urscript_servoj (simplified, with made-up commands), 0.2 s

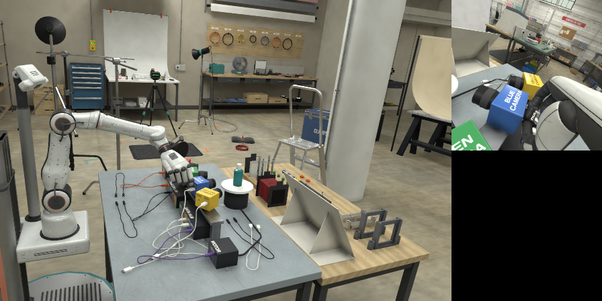R joints 0 1 105 -72 70 86, 630 -159 156, 28 -13 -95, 18 -97 19, 0, tips 22 53 155, 26 79 157, 9 64 88, -14 62 78, -32 60 71. Torso joints 309. Base. Camera 190 -1573 836, 38 87 -31, 92 -38 8
servoj([0.0040, 0.0248, 1.8305, -1.2526, 1.2226, 1.5005])
rq_move(255)
set_thumb([0.022, 0.053, 0.155])
set_index([0.026, 0.079, 0.157])
set_middle([0.009, 0.064, 0.088])
set_ring([-0.014, 0.062, 0.078])
set_little([-0.032, 0.060, 0.071])
set_torso([0.309])
set_base([0.000, 0.000, 0.0000])

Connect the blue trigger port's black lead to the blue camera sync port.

servoj([0.0043, 0.0247, 1.8323, -1.2526, 1.2215, 1.5014])
rq_move(254)
set_thumb([0.022, 0.051, 0.155])
set_index([0.025, 0.081, 0.157])
set_ring([-0.014, 0.061, 0.078])
set_little([-0.031, 0.060, 0.071])
